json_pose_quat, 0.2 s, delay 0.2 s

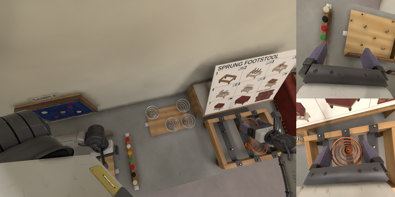R 633 -286 178, 37 49 -79, 80 -60 0, 83. L 36 155 139, -33 -47 -82, -82 57 0, 94. Base. Camera 201 36 873, 26 23 -94, 66 -75 0
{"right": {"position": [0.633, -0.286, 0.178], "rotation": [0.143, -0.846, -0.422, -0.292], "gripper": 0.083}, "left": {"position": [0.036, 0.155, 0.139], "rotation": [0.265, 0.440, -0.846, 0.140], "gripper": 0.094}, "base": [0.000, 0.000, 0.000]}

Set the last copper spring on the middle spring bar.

{"right": {"position": [0.633, -0.286, 0.168], "rotation": [0.144, -0.846, -0.421, -0.293], "gripper": 0.094}}
